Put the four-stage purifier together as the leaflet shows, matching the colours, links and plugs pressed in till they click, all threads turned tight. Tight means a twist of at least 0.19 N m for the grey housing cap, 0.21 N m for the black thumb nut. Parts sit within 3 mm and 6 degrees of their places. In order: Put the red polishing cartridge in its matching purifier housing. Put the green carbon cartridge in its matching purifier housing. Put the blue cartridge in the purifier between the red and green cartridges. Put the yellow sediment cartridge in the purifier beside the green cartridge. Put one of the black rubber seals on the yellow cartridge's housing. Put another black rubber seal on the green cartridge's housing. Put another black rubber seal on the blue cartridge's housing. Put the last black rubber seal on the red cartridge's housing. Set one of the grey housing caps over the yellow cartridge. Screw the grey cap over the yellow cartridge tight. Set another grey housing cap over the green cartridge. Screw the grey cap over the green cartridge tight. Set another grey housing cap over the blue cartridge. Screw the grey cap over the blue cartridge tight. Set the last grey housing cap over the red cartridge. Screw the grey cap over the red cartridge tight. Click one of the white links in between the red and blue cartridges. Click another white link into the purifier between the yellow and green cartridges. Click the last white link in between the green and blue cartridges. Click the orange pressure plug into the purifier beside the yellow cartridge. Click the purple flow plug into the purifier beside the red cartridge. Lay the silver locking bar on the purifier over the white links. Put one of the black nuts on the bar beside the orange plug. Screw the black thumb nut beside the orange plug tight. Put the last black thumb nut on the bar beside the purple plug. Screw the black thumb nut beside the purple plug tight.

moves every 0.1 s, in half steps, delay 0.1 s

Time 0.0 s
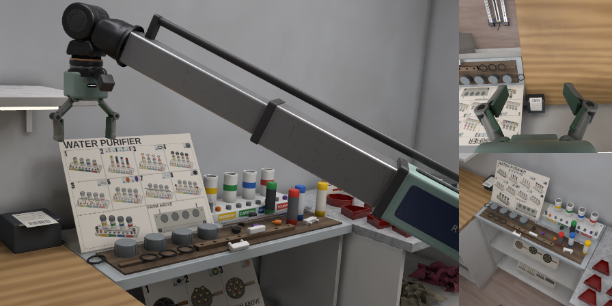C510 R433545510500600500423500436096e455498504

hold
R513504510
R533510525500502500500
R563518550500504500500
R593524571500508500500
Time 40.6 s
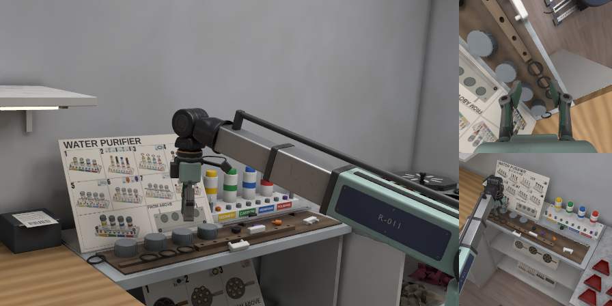C510 R481603572501600500518500402053e500551558

R500580500
R500544500
hold
hold
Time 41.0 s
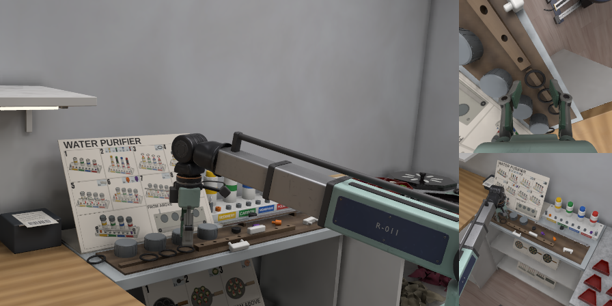C510 R481614572500600500518500402053e501560558

hold
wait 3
R500514500
R499528502
R499536502
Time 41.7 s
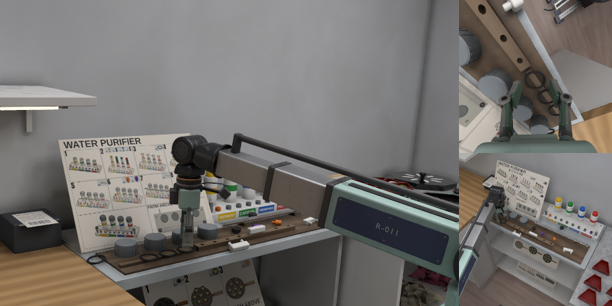C510 R481615572500600500518500402053e501562558

R499534502
R500524500
hold
hold
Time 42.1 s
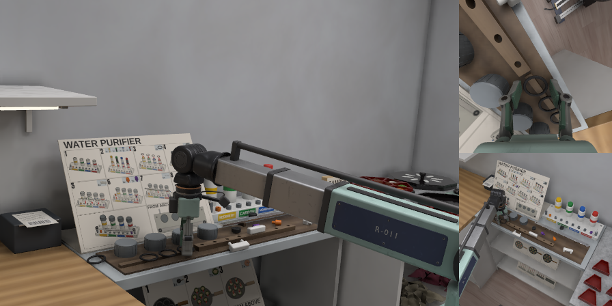C510 R481620572500600500518500402053e501566558

hold
R500500500500500500492
hold
hold
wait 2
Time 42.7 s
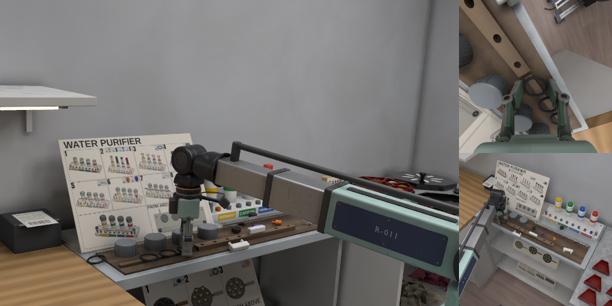C510 R481620572500600500518500402045e501566558

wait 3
R499478502
R499452506502502501500
R502414525502506501500
R507386544501510503500
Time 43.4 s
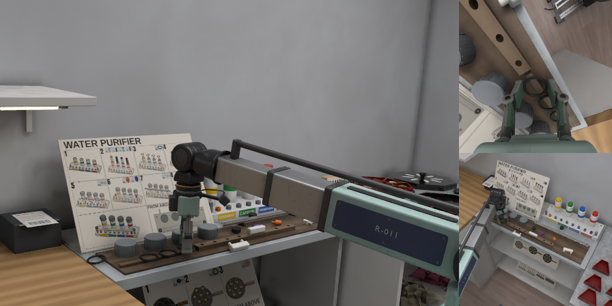C510 R480615572500600500517500401045e501560559

R508366562501514503500
R509354569503514503500
R509350574503516503500
R509350578502516505500
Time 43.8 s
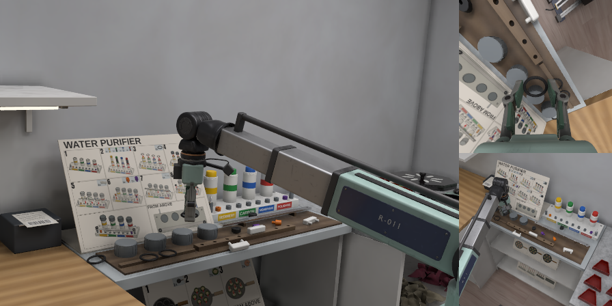C510 R482593582498600501510501400045e502540568

R510362592502520505500
R514380609502522505500
R517414632501528507500
R519446650503530508500
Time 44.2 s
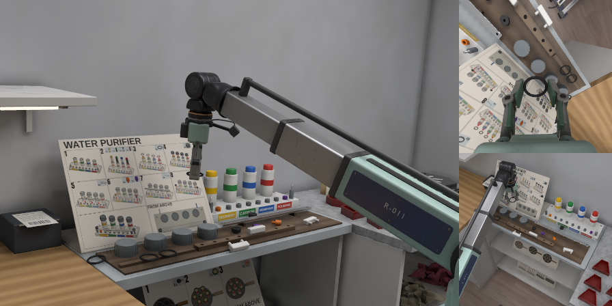C510 R484571598495600503498503400045e504521583

R520474664502534510500
R520490668504534511500
R520504668503536512500
R521518666503534512500
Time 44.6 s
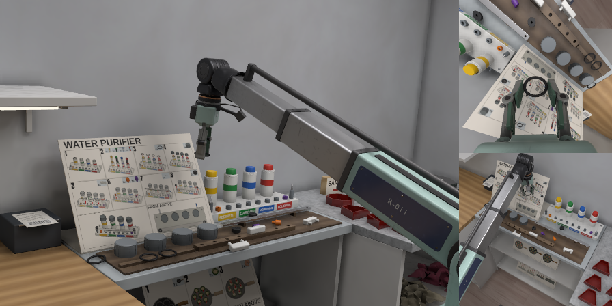C510 R487566624490599505479503402045e509518607

R520540659501534512500
R521560653502532510500
R517578641500530509500
R515584625500526509500
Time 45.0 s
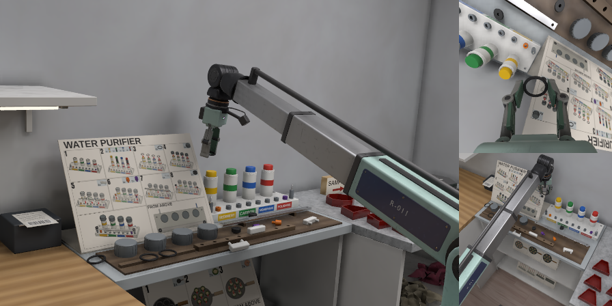C510 R490573651485599508461502408045e513526629

R512572597501520507500
R510552568502514505500
R506530535
hold
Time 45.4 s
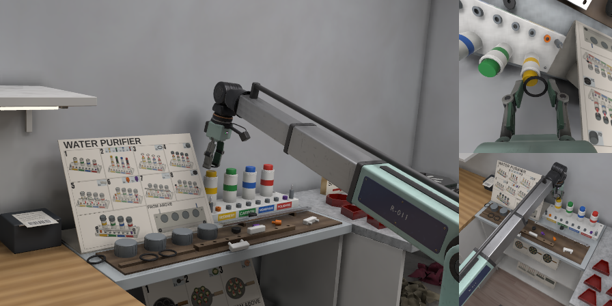C510 R492584666483598510451500413045e515535641

R500504504
hold
hold
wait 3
R501506498
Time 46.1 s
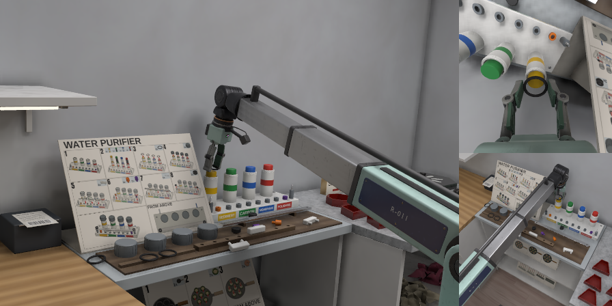C510 R492585668482598511450500413045e516535641

R501512498
R501516498
R501514498
R498510499
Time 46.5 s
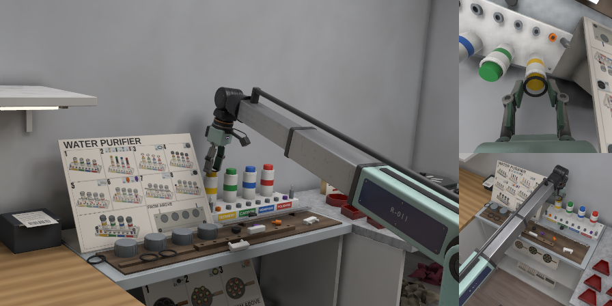C510 R492587667482598511450500413045e516537641

R497506501
R495502502497500497500
R497502503494500493500
R497502503489500484500
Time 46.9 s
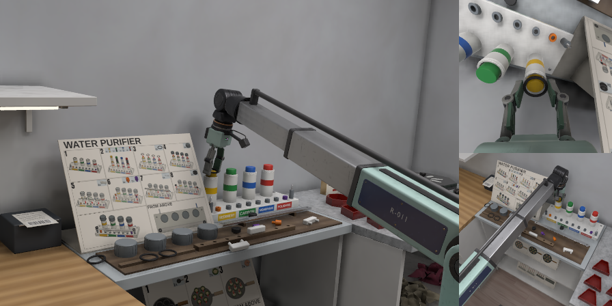C510 R492588668484598509450500413045e514538642

R497504501486500477500
R499506502485500474500
R500508500488500477500
R502510501491500485500
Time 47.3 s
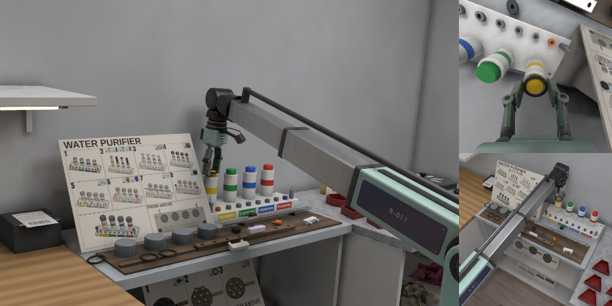C510 R492589668497600502450500413045e507537646

R501510498
hold
R500504500
hold
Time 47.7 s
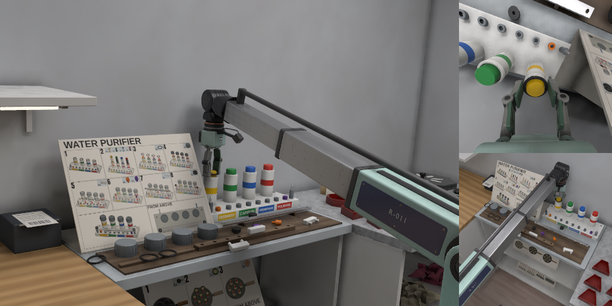C510 R492591668500600500450500413046e506538647

hold
R500500500500500500507
hold
hold
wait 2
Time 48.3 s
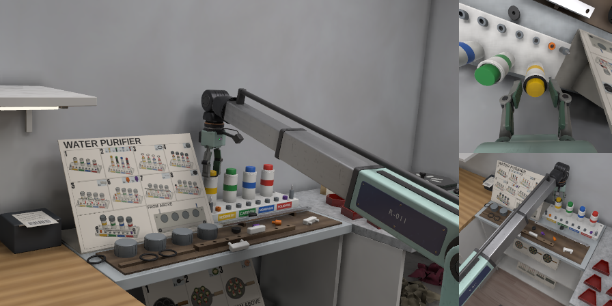C510 R492591668500600500450500413053e506539647

hold
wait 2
R499476497500502500500
R498448490500504500500
R493416466500514500500
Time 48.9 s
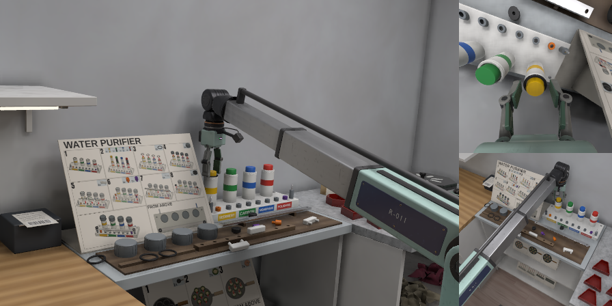C510 R492587667500600500449500414053e505536647

R487398435500524500500
R482386411500532500500
R479380397500538500500
R477384387500544500500
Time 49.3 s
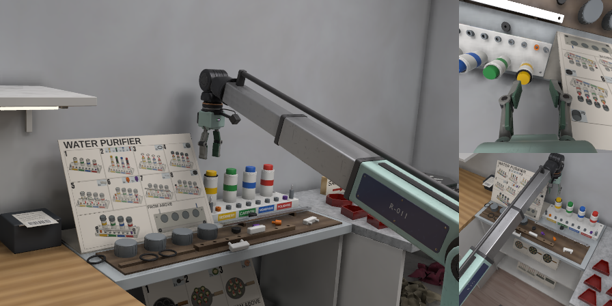C510 R489569655500600500436500423053e503520636

R473396377500548500500
R471422361498552499500
R470450349498556499500
R469476342498560499500
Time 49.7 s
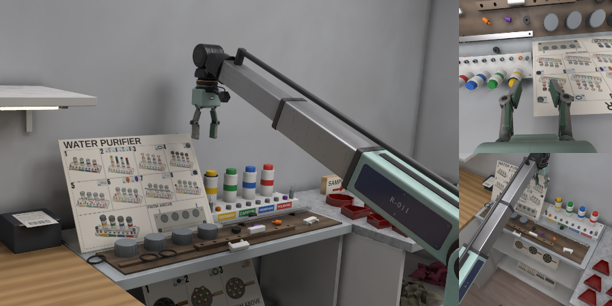C510 R484555633500600500417500445053e500507615

R468490338500562500500
R466498337500564500500
R466504337500562500500
R468528344497560501500
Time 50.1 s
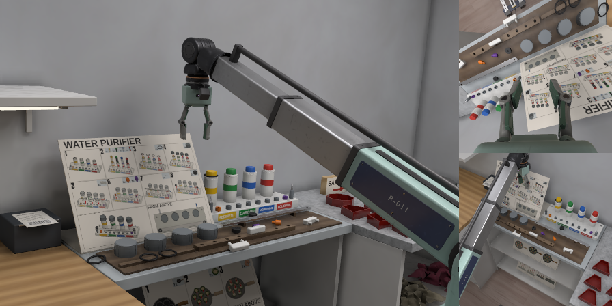C510 R479554606500600501403500477053e496507590

R469556356497556501500
R475594378497548501500
R480622400500538500500
R485640419500532500500
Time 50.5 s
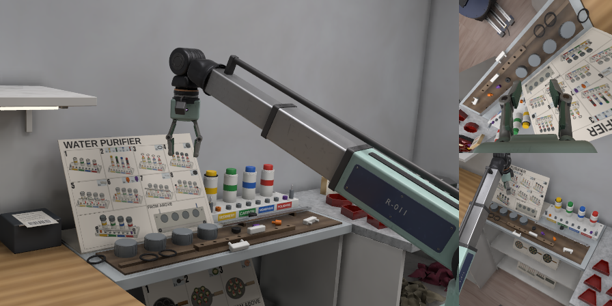C510 R474566584500600500400500506053e493518570

R486650428500528500500
R486652433499526502500
R485652435499526502500
R487646435499524502500
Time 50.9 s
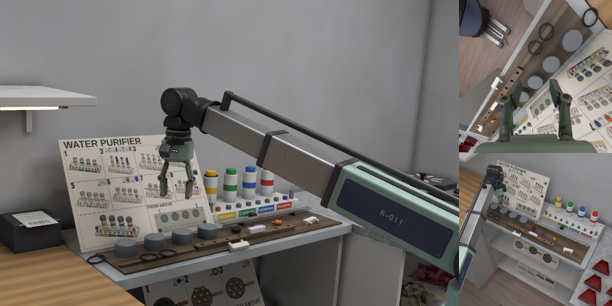C510 R472592573500600500402500522053e492541559

R487636440500522500500
R490608452500518500500
R493576466500512500500
R497540481
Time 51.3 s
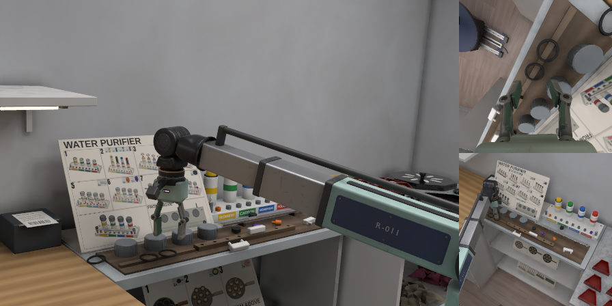C510 R470611564500600500406500533053e491558551

R500518491
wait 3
R500500500
hold
R500500500500502500500
hold
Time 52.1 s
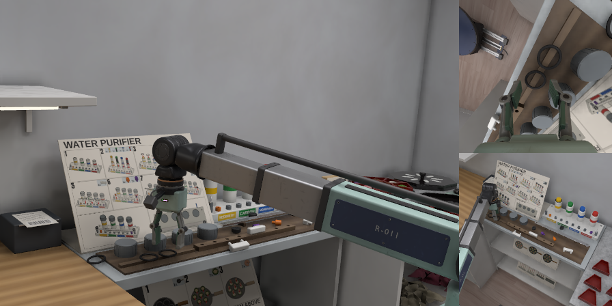C510 R470614563500600500406500534053e491560550

hold
hold
R500514500
R501528503
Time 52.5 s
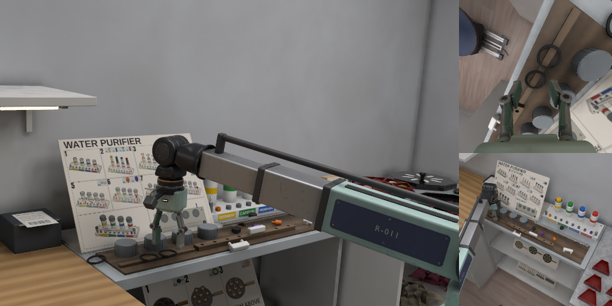C510 R470614563500600500406500535053e491560550

R501536503
R501534503
R500524500
hold
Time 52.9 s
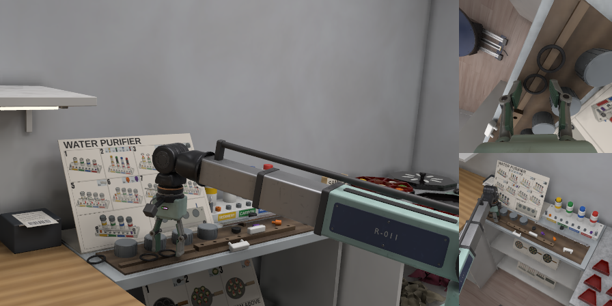C510 R470619563500600500406500535053e491565551

hold
hold
R500500500500500500493
hold
hold
